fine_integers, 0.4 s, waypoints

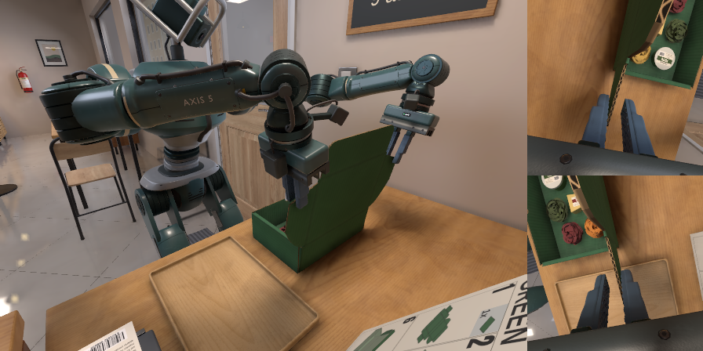R 566 -102 1024, -8 28 -96, 98 -15 -13, 16. L 616 235 1022, -15 -22 -96, -98 13 13, 16. Base. Camera 797 -419 1235, -64 65 -40, 72 69 -2
56599,-10157,102393,-21876,-18438,-1739,1561,61578,23453,102210,19102,-21505,929,1612,0,0,0

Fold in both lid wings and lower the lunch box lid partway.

55791,-10016,100588,-22010,-18685,-2147,1557,60734,23546,100335,19217,-21688,1382,1604,5,9,-4
